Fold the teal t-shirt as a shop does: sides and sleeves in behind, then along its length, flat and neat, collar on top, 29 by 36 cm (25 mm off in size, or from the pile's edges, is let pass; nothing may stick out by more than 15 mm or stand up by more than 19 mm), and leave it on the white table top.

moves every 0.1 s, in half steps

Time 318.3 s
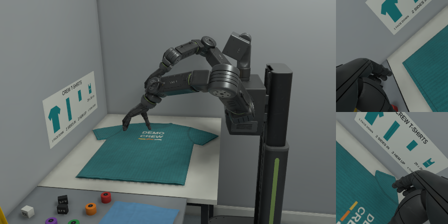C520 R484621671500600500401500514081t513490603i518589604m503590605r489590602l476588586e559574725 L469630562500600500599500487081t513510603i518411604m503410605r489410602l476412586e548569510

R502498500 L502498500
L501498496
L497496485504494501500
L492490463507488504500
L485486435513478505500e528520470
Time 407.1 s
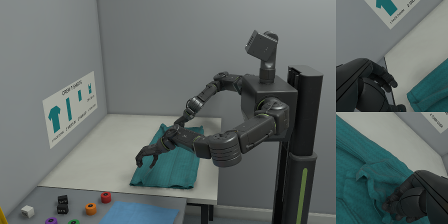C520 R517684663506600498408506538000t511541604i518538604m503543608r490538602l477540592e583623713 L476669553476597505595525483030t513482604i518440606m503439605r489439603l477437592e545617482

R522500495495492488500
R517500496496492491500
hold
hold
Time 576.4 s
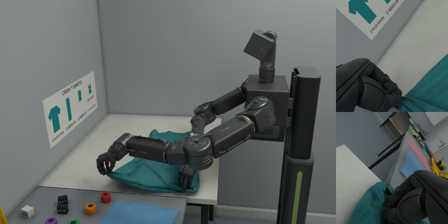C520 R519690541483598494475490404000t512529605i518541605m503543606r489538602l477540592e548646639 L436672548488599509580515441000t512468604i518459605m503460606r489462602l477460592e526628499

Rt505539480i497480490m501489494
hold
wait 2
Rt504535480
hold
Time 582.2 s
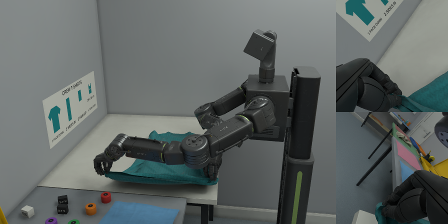C520 R544673530493599487452485413000t514533605i519542606m507543606r489538602l477540592e548645631 L433673549489599510577515438000t512468604i518459605m503460606r489462602l477460592e524629503

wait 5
R502504500 L502502500
R500510500 L502508499
R498520500 L500518498
R497526497 L499524496
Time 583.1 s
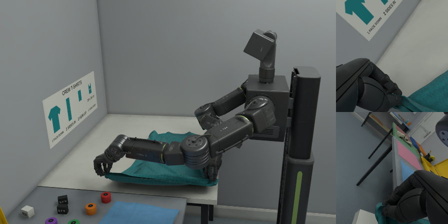C520 R544674530493599487453485413000t514533605i519542606m507543606r489538602l477540592e548645631 L433675549489599510577515438000t512468604i518459605m503460606r489462602l477460592e524629503

R495534495502500499500e514522495 L499532494
R493538494e523536491 L498538493
R493542494502500499500e529548489 L498542491
R495544495e533552490 L498544491
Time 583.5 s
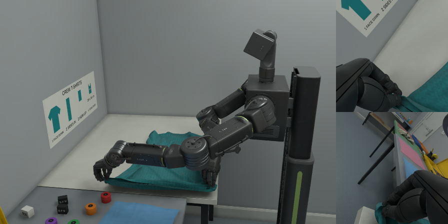C520 R543680529493599488453486413000t514533605i519542606m507543606r489538602l477540592e551650630 L432680547489599510577515438000t512468604i518459605m503460606r489462602l477460592e524632504

R495542495e527540490 L498540491
R495538495502500499500e519526490 L499536494
R497530497 L499528494
R499522498 L501520496
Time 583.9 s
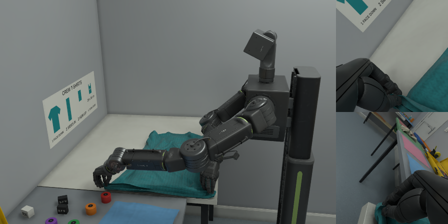C520 R542687528494599489452488413000t514533605i519542606m507543606r489538602l477540592e555655628 L432687546489599510577515438000t512468604i518459605m503460606r489462602l477460592e524635507

L502512500
hold
hold
L502498500
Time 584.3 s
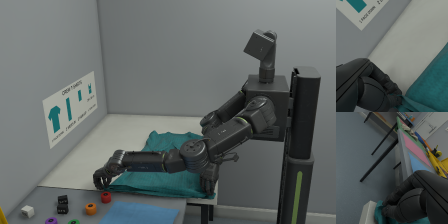C520 R541688528494599490452488413000t514533605i519542606m507543606r489538602l477540592e555656628 L432689546489599510577515438000t512468604i518459605m503460606r489462602l477460592e524636507

hold
hold
hold
R500498498t504534480
Rt502524488i498489495m497495496r499506501l498506501
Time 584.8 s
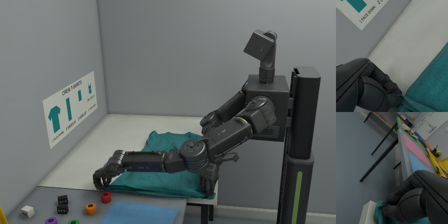C520 R541688528494599490452488413000t514533605i519542606m507543606r489538602l477540592e555656628 L432689546489599510577515438000t512468604i518459605m503460606r489462602l477460592e524636507

R499498496t500501498i499506500m497508499r499514502l498515501
R499498496t499484500i499518500m498518500r499524501l499523500
R499498496t500479500i499520499m499516499r501516500l501518499e495490495
R501498496500498500500t500479500i498517499m499513499r501509499l502510499e491484496
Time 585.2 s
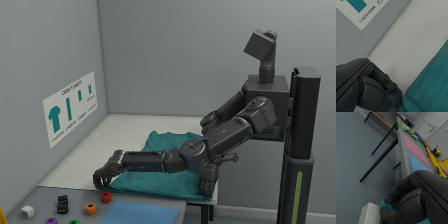C520 R541688527495599490452488413021t513523605i518556606m504557606r488558604l475560593e555655627 L432689546489599510577515438000t512468604i518459605m503460606r489462602l477460592e524636507

R501498496t500491499i499508499m499506499r501505499l502506499e491484496
R501498494t500498500i499502500
R501496494t500501500
R499496496500498502500e491484496
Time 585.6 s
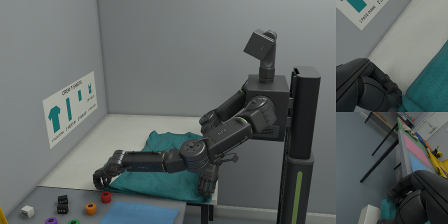C520 R541688526495599490453488412037t513514604i517564605m503563605r489563603l477565592e554653626 L432689546489599510577515438000t512468604i518459605m503460606r489462602l477460592e524636507

Rt500501500e490484498
R500498500
hold
hold
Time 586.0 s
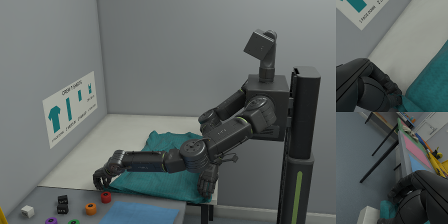C520 R540688526494599489454488412036t513515604i517564605m503563605r489563603l477565592e553652626 L432689546489599510577515438000t512468604i518459605m503460606r489462602l477460592e524635507

R503482505t500497500i500503500m500503500r500504500l500503500e502504500
R502464509500502500500t500491500i500509500m500509500r500509500l500509500
R500444518t500486500i500514500m500514500r500513500l500511499
R497434528500504500500t500483500i500515500m500517500r500515500l500512497
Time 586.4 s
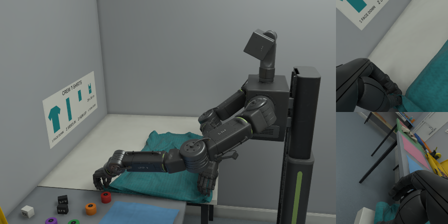C520 R540684527494599489453488412051t513508604i517571605m503571605r489571603l477574592e553651627 L432689546489599510577515438000t512468604i518459605m503460606r489462602l477460592e524636507

R494438544500510500500t500483499i500517499m500517500r500515499l500511496e480476532
R487450561500514500500t500487499m500513500r500514499l500510495e476472548
R480460582500518498500l500507496e469456569
R473466596500520498500i500502499l500504498e471452586
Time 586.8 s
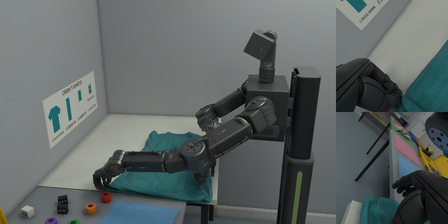C520 R538675535494599490448488416081t513490603i517588604m503589605r489589602l477585587e549647634 L432689546489599510577515438000t512468604i518459605m503460606r489462602l477460592e524636507

R465472611502520499500e473442603
R460476622502520499500e484448611
R458478634502520499500e498460621
R454480641502520499500e513472625
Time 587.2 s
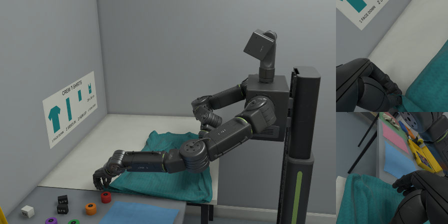C520 R531671553493599491439489422081t513490603i517589604m503589605r489590602l477588586e545639651 L432689546489599510577515438000t512468604i518459605m503460606r489462602l477460592e524636507

R455484645502520500500e527478628
R456488648502520500500
R461492647502520500500
R465494644502522499500
